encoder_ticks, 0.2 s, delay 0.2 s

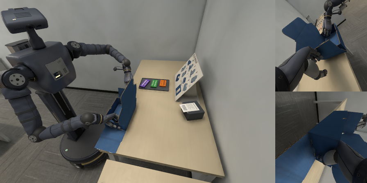R joints 12 19 -26 104 37 -53 -90, 557 -87 27, 79 -4 -61, -8 98 -17, 0, tips 16 41 124, 21 54 125, 5 51 125, -12 51 120, -27 53 108. L joints 49 66 -63 105 100 -41 -49, 509 224 109, 20 -13 -97, -35 92 -20, 42, tips 15 -18 124, 21 -75 126, 4 -75 125, -13 -75 122, -28 -78 110. Torso joints 662. Base. Camera 879 -510 721, -29 73 -62, 94 33 -6
2187,2267,1748,3232,2470,1445,1028,0,16,41,124,21,54,125,5,51,125,-12,51,120,-27,53,108,2607,2798,1331,3247,3187,1584,1490,42,15,-18,124,21,-75,126,4,-75,125,-13,-75,122,-28,-78,110,662,0,0,2048

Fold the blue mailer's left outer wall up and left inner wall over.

2186,2266,1747,3225,2470,1450,1024,0,15,63,115,20,40,119,4,46,122,-12,51,120,-26,53,109,2616,2701,1343,3219,3171,1564,1314,42,15,-19,125,21,-75,126,4,-75,125,-13,-76,122,-28,-77,109,662,0,0,2048
